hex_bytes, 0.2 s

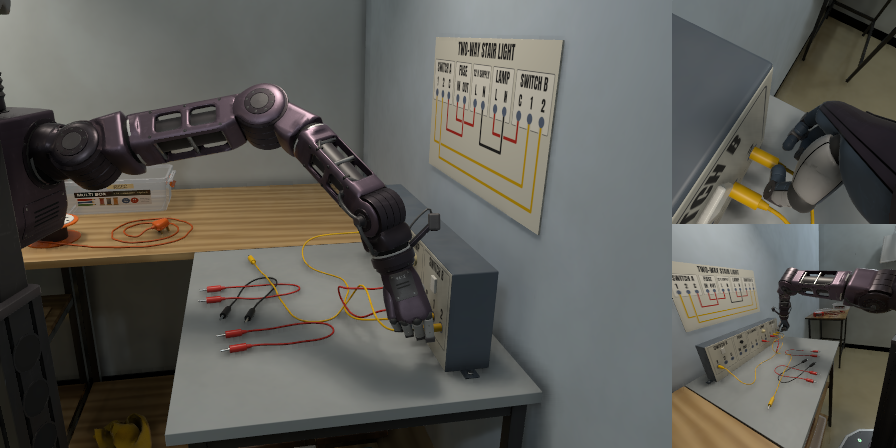R 140 439 780, 28 85 44, 16 41 -90, 10, tips 14 24 91, 15 55 92, 5 37 62, -8 34 54, -18 32 48. Base. Camera 1309, 0 32 95, 100 0 0

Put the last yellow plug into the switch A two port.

7467A07518037C378BDF67FD7F180580080080080080080080080480D7FC80180D800800800
